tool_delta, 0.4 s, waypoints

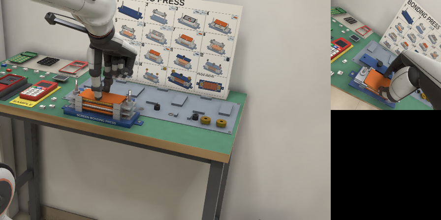R -134 445 1039, -4 100 0, 30 1 95, 18, tips 21 38 177, 22 93 178, 9 63 93, -14 59 82, -31 58 75. Base. Camera 523, 4 43 90, 100 -9 0

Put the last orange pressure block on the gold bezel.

R500500500500500500511t500493500i499509500m500499512r500498510l500498510 B500500500
